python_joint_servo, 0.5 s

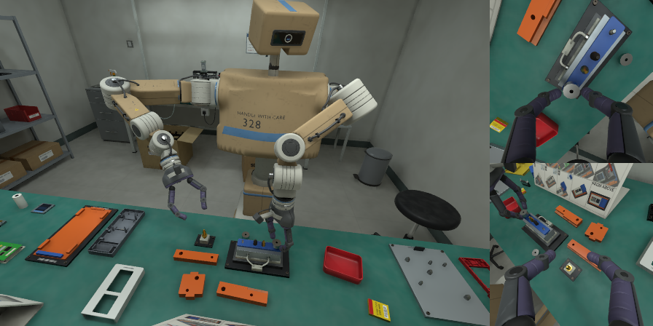R joints 103 65 -120 128 -26 -13 -163, 409 -205 159, 46 54 -70, 62 -76 -18, 50, tips 0 -33 146, 0 33 146. L joints 108 -10 -132 72 -51 28 -147, 432 60 96, 0 0 -100, -81 -59 0, 31, tips 0 24 145, 0 -23 146. Torso joints 512. Base. Camera 903 9 641, -85 -10 -51, -14 99 3
right.servo_j([1.792, 1.130, -2.090, 2.237, -0.452, -0.235, -2.843])
right.gripper.move(0.050)
right.move_thumb(0.000, -0.033, 0.146)
right.move_index(0.000, 0.033, 0.146)
left.servo_j([1.890, -0.182, -2.296, 1.263, -0.890, 0.497, -2.574])
left.gripper.move(0.031)
left.move_thumb(0.000, 0.024, 0.145)
left.move_index(0.000, -0.023, 0.146)
torso.move(0.512)
base.move(0.000, 0.000, 0.000)

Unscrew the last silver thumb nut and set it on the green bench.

left.servo_j([1.850, -0.167, -2.254, 1.237, -0.936, 0.465, -2.402])
left.gripper.move(0.013)
left.move_thumb(0.000, 0.014, 0.144)
left.move_index(0.000, -0.010, 0.143)
